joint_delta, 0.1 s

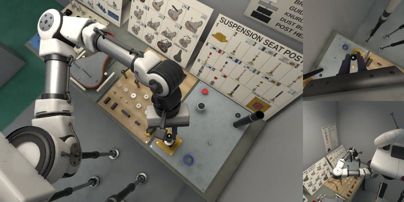R joints -44 99 75 133 -128 -77 -128, 470 -204 261, -36 -30 -88, -64 77 -1, 19. Torso joints 662. Base. Camera 423 -233 790, 19 26 -95, 60 -80 -9

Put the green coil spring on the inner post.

R500495511505512506500481
